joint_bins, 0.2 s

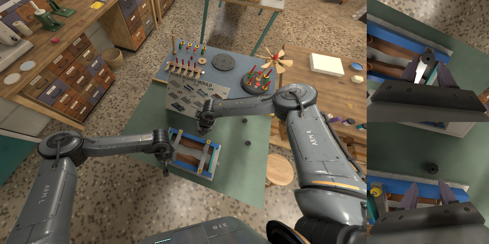R joints 83 28 -124 91 -52 -7 -16, 451 -187 920, 0 0 -100, -20 -98 0, 50. L joints 73 18 -109 108 -72 -24 160, 321 54 957, 1 0 -100, 33 94 1, 48. Torso joints 597. Base. Head -12 67. Camera 217 -12 1706, 38 -8 -92, -20 -98 0

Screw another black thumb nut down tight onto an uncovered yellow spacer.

119 131 131 114 131 130 101 137 127 128 128 127 129 128 127 130 130 128 128 128 128 128
